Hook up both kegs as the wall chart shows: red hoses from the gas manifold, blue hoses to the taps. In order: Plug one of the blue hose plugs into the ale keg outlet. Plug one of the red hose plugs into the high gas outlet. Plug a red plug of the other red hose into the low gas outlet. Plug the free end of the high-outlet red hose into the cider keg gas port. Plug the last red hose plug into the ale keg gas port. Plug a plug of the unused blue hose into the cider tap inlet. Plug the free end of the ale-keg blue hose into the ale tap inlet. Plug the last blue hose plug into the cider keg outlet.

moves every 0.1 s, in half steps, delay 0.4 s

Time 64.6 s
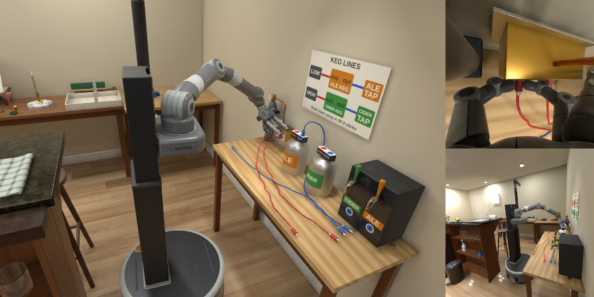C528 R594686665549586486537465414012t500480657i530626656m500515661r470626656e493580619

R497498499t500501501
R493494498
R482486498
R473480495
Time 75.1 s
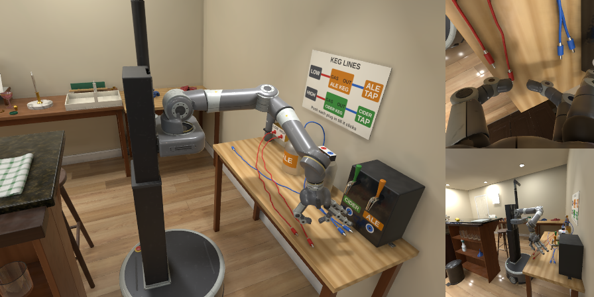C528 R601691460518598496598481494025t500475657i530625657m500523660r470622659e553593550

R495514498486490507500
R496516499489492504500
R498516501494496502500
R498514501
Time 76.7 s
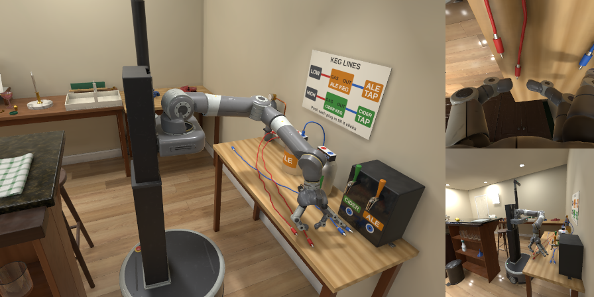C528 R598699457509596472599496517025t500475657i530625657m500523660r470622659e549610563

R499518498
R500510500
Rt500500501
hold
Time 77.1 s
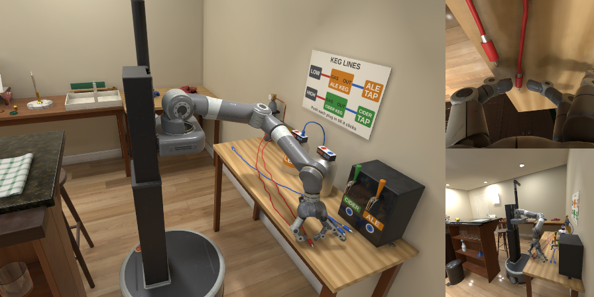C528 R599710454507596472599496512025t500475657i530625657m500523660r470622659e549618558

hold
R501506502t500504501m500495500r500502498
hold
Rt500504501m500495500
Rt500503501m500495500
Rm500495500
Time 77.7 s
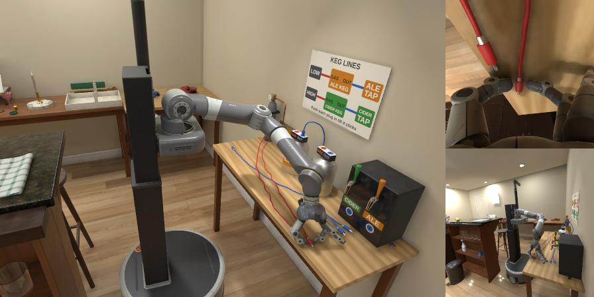C528 R598713454507596471599496512024t500475657i530625657m500523660r470622659e549619557

Rt500503501m500495500
Rt500500501m500499500
Rt500506497i500498502m500488493r500501499
Rt500514492i500494505m500476484r500498502
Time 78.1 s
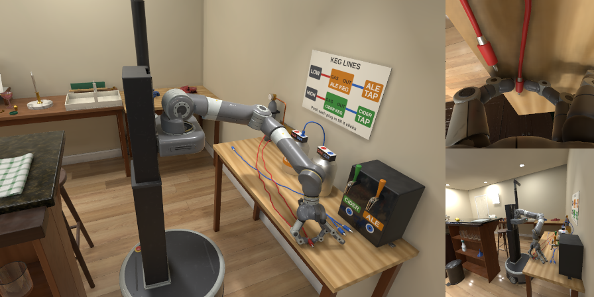C528 R598713454507596471599496512016t500479657i530625657m500518660r470621660e549619557

Rt500520487i500491508m500468475r500494505
Rm500470477r500492506
Rt500521488m500469477r500492506
Ri500491507m500469478r500493505
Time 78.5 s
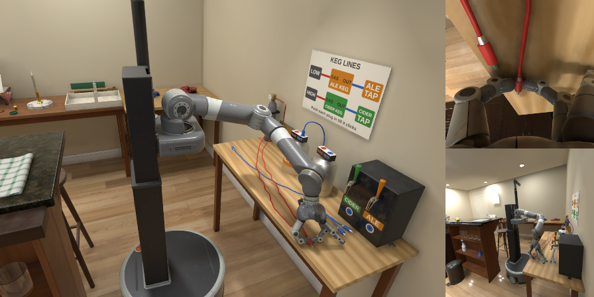C528 R598713454507596471599496512011t500480657i530625657m500514660r470621660e549619557

Ri500490508r500493504
Ri500491507m500468477r500494504
Ri500492506r500495503
Rr500494503
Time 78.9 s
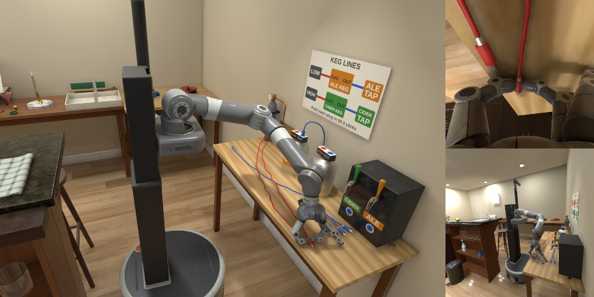C528 R599713454508596472599495512007t500482656i530622659m500512658r470613667e549619557

Rr500496502
Rr500496502
R497502499r500496502
R497496499
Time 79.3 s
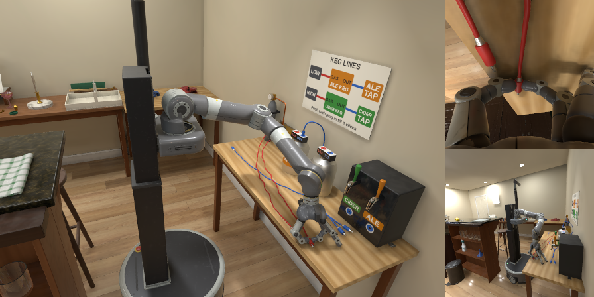C528 R599713454509596472599494512007t500482656i530621661m500513659r470606671e549619557

R498484501
R497470503499502503500i500492506r500497501
R496458506502504499500t500519489i500492505m500469479
R495450510506506498500t500516491i500492505m500474483r500495502e503462509
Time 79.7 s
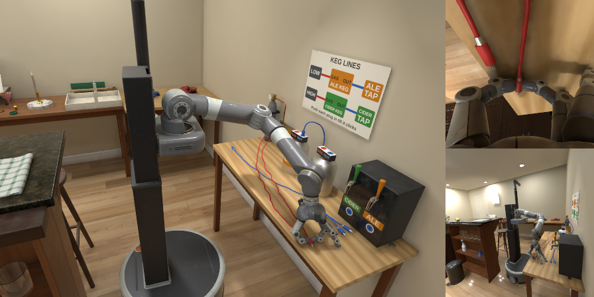C528 R599713454509596472599494512007t500482656i530620661m500513659r470600674e549619557

R494446519511508494500t500513493i500492505m500478487r500492503e503456509
R492446526516512490500t500510495i500492505m500483491
R489452534519516487500i500492505m500483490r500497501
R486456539522518484500t500513493i500492504m500479487r500502499
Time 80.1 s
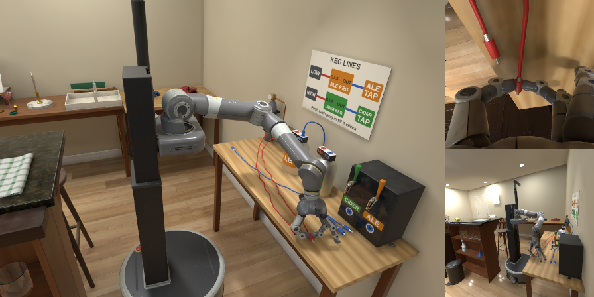C528 R598707455508596472599494511007t500482656i530611667m500513659r470596676e549614559

R486460543524520483500
R488460543524520483500r500503499e495432504
R491460546524520483500t500515491i500497501m500476484r500503499e492434503
R495460546526520482500t500517490m500473482e491432499
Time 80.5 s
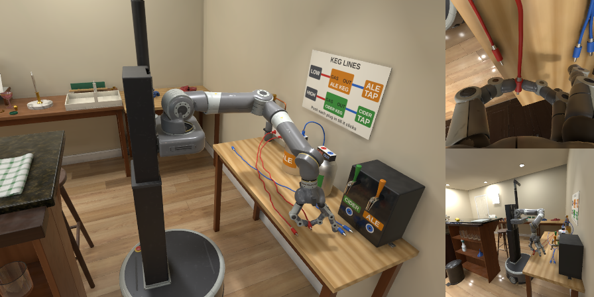C528 R597695461514597481599486501008t500481657i530602673m500513660r470589678e550602561

R503460550526520482500t500519488m500471479
R508460552524520483500t500521486m500468476
R513460555524520483500t500518488i500498501m500472480r500499500
R515460554526520482500t500515491i500494502m500476484r500494502e481440500
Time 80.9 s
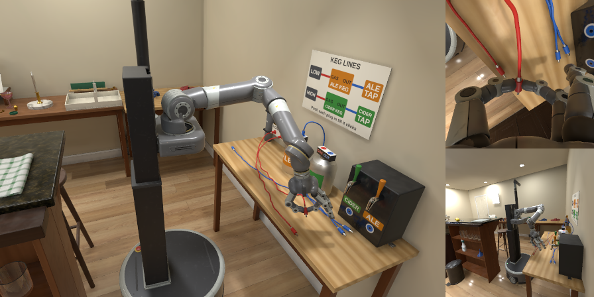C528 R594686471526596495595474482008t500482657i530596676m500513660r470593677e549587563

R518460555526518482500t500511493i500493503m500481488r500493503e480444503
R518460557524518483500t500510494i500496501m500483490r500497501e477444502
R518460557524520483500t500509495i500501499m500485492r500502499e474444503
R518460555526520482500i500504498r500504498e474448503
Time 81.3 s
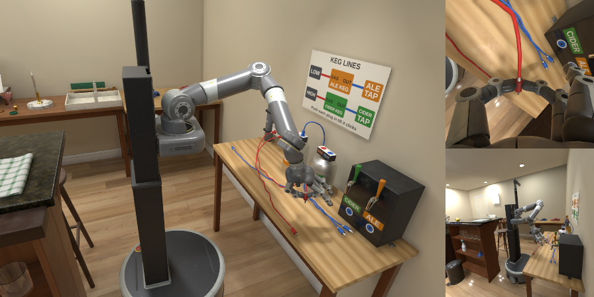C528 R597676484541591508585465460007t500482657i530593677m500513659r470593677e545572564

R518460555525520480500i500505498r500505498
R518460555523520481500i500504499
R517460558523518481500
R517460558523518481500e469460507
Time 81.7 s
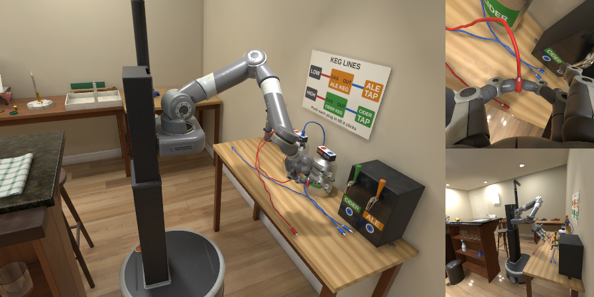C528 R601667497555582517572464441008t500481657i530589678m500513660r470589678e540559565

R518462557526520482500e468464512
R524462560526520482500e467466510
R528460560523520481500e466468512
R533460562523520481500e468474518
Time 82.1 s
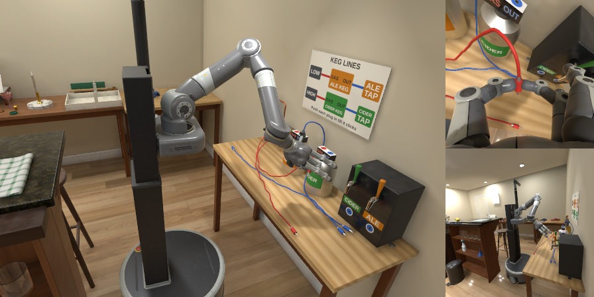C528 R605657510569570521557466425008t500481657i530594677m500513660r470593677e532548567

R539460567523520481500e470482522
R544462569523520481500t500511494i500501500m500483490r500501500e471488525
R547462570523520481500t500513492m500480487e472494527
R548462570523520481500t500511494i500499500m500483490e475500530
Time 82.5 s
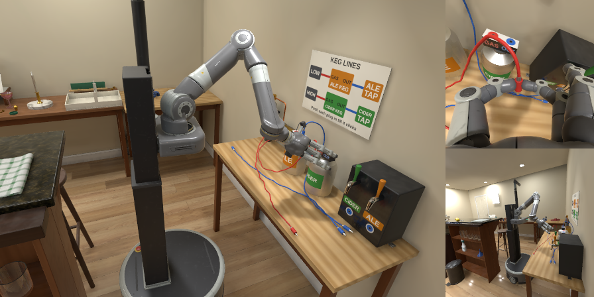C528 R611648523581555520540475412008t500481657i530594677m500513660r470593677e525540570

R546468564521518482500t500513492i500499500m500480487e481508535
R542478557518516485500t500511494i500499500m500483490r500499500e488516532
R537494548515512488500t500513492m500480487e498524530
R532508535511510490500m500480488e506532528
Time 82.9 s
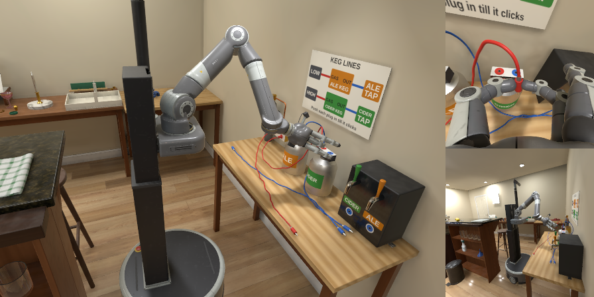C528 R620641536589542516525485404008t500481657i530595677m500513660r470594676e518537576

R523518523506506494500t500511494i500499500m500484491r500499500e512532521
R515522512t500510495m500485492r500501500e514528514
R506518504i500501500r500501500
R503512501
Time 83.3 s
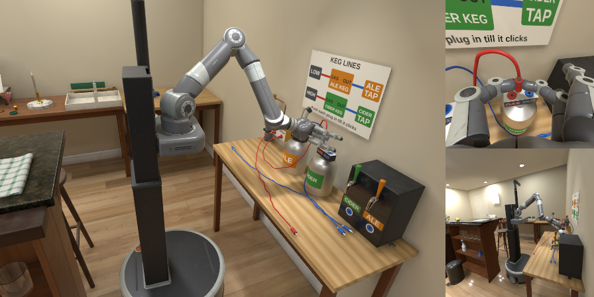C528 R631636550595529510511498401008t500482657i530593677m500513660r470593677e515540582

R503506501
hold
hold
hold
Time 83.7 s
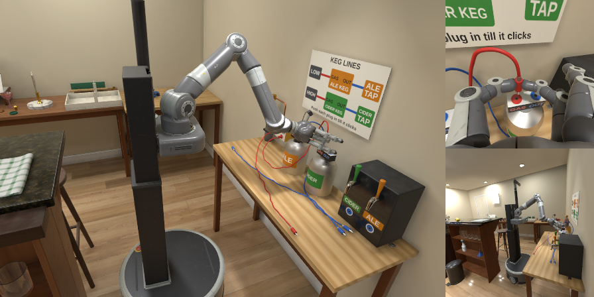C528 R634640552596527509509500400008t500481657i530593677m500513660r470594677e517545586

R499500498501500497500
R500502500
R500506500
R501508502499500498500
R501510502499500496500
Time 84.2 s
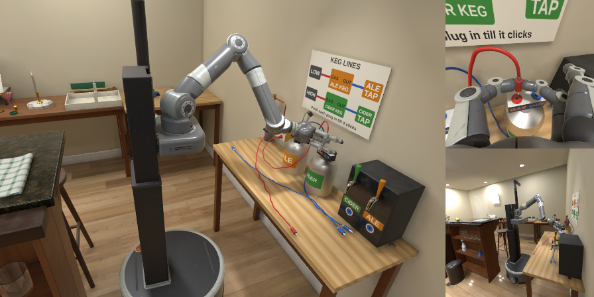C528 R634641552596527509509499400008t500481657i530594677m500513660r470594677e518546586

R501512502501500496500
R501512502501500496500
R502510499499500496500
R503510501499500496500
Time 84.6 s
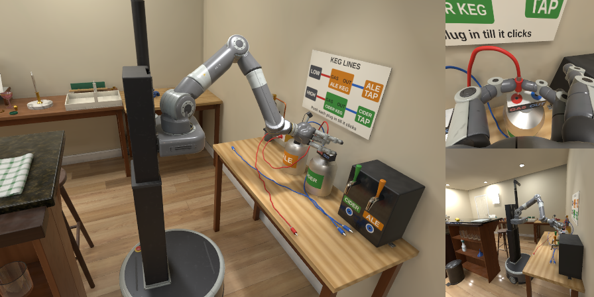C528 R634641552596526509509500400008t500481657i530594677m500513660r470594677e519548586

R501510502501500496500
R501510502501500496500
R500510500
R500510500
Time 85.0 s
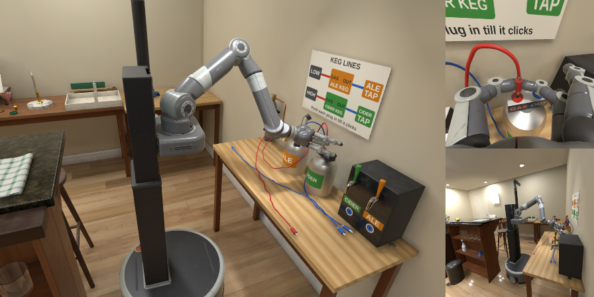C528 R634644553597523509509499400008t500481657i530594677m500513660r470594677e521551587

R500508500e501512508
R500508500e499512509
R500510500t500511493m500483490e501510504
R500514500t500513492m500480488r500501500e504510501
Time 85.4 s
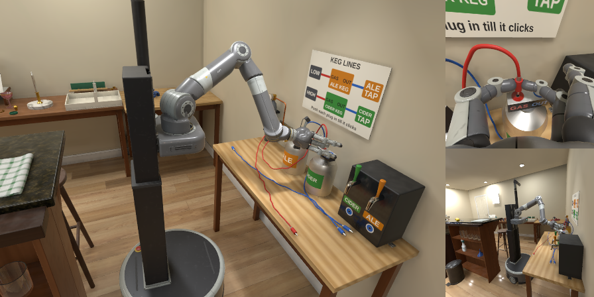C528 R635646553598520509509498400008t500481657i530594677m500513660r470594677e522554588

R502502499500500500500t500515491m500477485
R500500500t500517489m500474482
hold
Rt500518489m500473482r500499500
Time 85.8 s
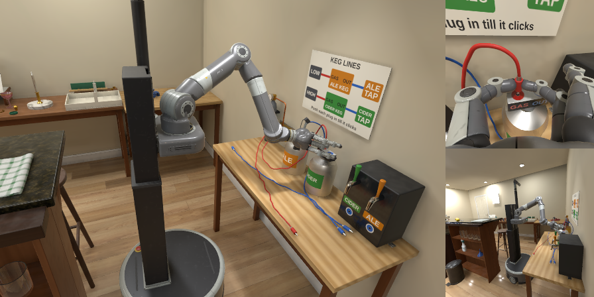C528 R635647553598520508509498400008t500481657i530594677m500513660r470594677e523556589

hold
hold
Rt500519488m500472481
R500500500498500501500t500521486m500468477
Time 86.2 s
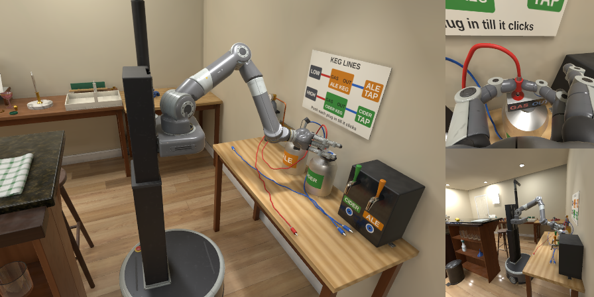C528 R635647553598520508509499400007t500482657i530594677m500512660r470595676e522556589

R500498500t500522486m500467476
R497498499t500520487m500469478
R496498499t500517489i500496501m500473482r500496502
R496500501t500514492i500494502m500477487r500493503
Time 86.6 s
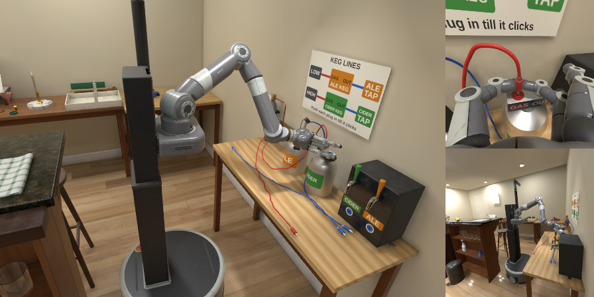C528 R635647553598520508509498400007t500482657i530594677m500513660r470594677e522556589

R498502501t500511494m500482491r500494502
R500504500t500510494i500499500m500483491r500499500
R500506500i500503499r500503498
R500508500r500505498
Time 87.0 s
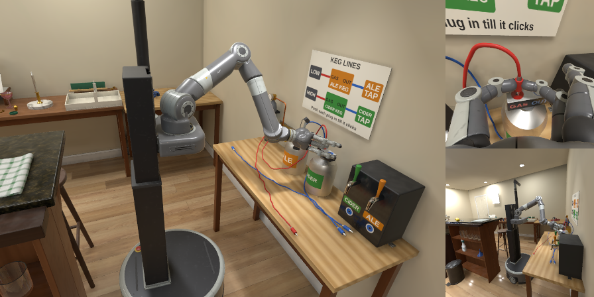C528 R634647553598520508509498400007t500482657i530592677m500513660r470592677e522556589

R499510498i500504499
R499510498t500512493i500503499m500481489r500503499
R499510498t500514491m500478486
Rt500516490m500475484
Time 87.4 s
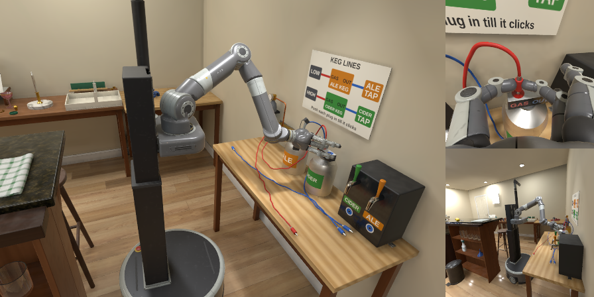C528 R634648553598520508509498400007t500482657i530591678m500513661r470590678e522556589

Rt500518488m500472481
Rt500520487m500469478
Rt500522485m500467475r500501500
hold
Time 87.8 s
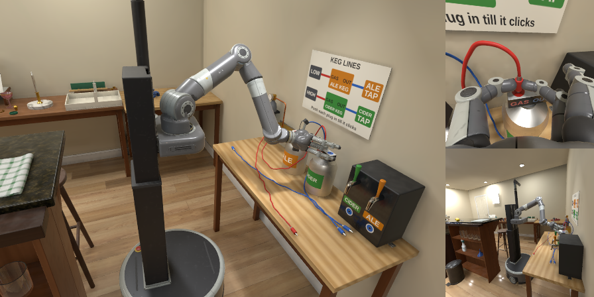C528 R634649553598520508509498400007t500482657i530594677m500513660r470593677e523557589

R499506498
R499510498
R499514498
R499518498
R497520499
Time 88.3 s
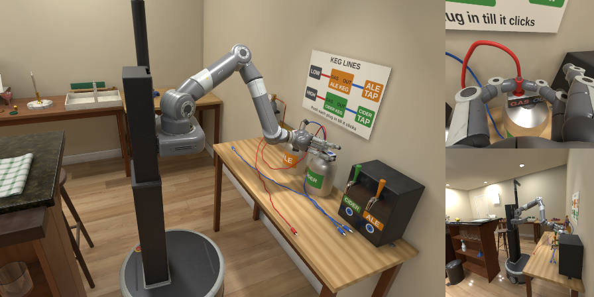C528 R634649553598520508509498400007t500482657i530594677m500513660r470595676e523557589

R497524499e505518507
R497526499t500521486m500466474e505520507
R495524498e506516504
hold
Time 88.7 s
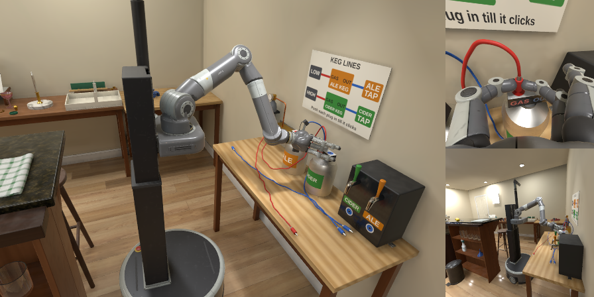C528 R634650553598519508509498400007t500482657i530594677m500513660r470595677e524558589

R496526499
R497518499
R497508499
R497502499
